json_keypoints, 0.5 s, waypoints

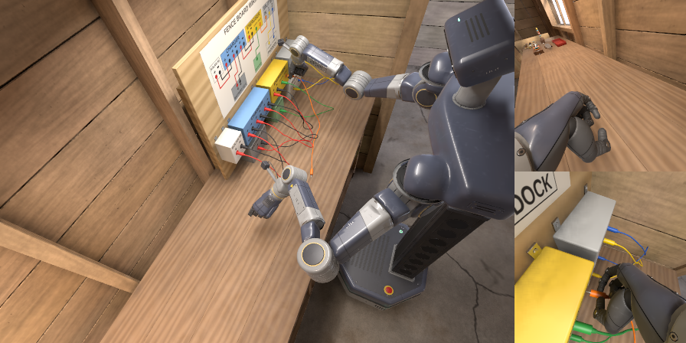R 690 -431 186, 35 24 -90, -10 -95 -29, 0, tips 16 36 106, 22 57 109, 6 45 63, -10 43 56, -22 42 51. L 553 277 115, 42 -13 -90, -30 -95 0, 10, tips 18 -29 106, 17 -65 108, 7 -43 74, -10 -40 66, -21 -39 59. Base. Camera 202 652 1047, 37 -46 -81, -89 -43 -16
{"right": {"points": [648.1, -460.4, 294.9, 691.4, -421.8, 189.3, 689.3, -441.1, 183.4], "thumb": [15.6, 35.6, 105.5], "index": [21.7, 57.1, 108.5], "middle": [6.5, 44.7, 63.3], "ring": [-10.0, 42.6, 56.5], "little": [-22.1, 41.6, 51.4]}, "left": {"points": [503.0, 293.1, 222.5, 548.6, 262.8, 114.7, 557.7, 291.6, 114.6], "thumb": [17.8, -29.0, 106.2], "index": [17.5, -64.9, 107.8], "middle": [6.7, -43.5, 74.5], "ring": [-9.7, -40.4, 65.9], "little": [-20.9, -38.8, 59.4]}, "base": [0.0, 0.0, 0.000]}

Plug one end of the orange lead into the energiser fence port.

{"right": {"points": [665.3, -453.3, 299.7, 708.8, -414.6, 194.3, 706.9, -433.6, 188.4], "thumb": [22.4, 63.8, 85.0], "index": [25.8, 29.3, 84.2], "middle": [6.5, 44.7, 62.6], "ring": [-10.4, 42.6, 56.1], "little": [-22.1, 41.6, 50.5]}, "left": {"points": [502.8, 293.6, 222.5, 548.3, 263.1, 114.7, 557.5, 292.1, 114.6], "thumb": [17.7, -29.3, 105.7], "index": [17.4, -64.7, 107.8], "middle": [6.7, -43.6, 74.7], "ring": [-9.7, -40.3, 65.3], "little": [-20.8, -38.7, 58.5]}, "base": [-0.1, 0.0, 0.000]}
